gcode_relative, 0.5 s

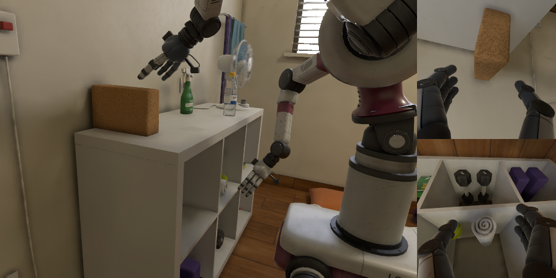R 475 -328 476, 55 15 -82, -13 99 9, 107, tips 0 -64 145, 23 62 147, 0 61 147, -23 61 147. L 721 83 973, 74 4 -67, -13 99 -8, 107, tips 0 63 145, 23 -62 146, 0 -62 146, -23 -62 146. Camera 209 826 997, 37 -90 -25, -92 -39 6

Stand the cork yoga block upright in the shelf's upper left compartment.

T1 G91 G1 X0.1 Y0.1 Z0.0 A0.0 B0.0 C0.0 S108.2
T2 G91 G1 X11.5 Y0.6 Z-17.4 A1.8 B0.1 C-2.5 S107.4
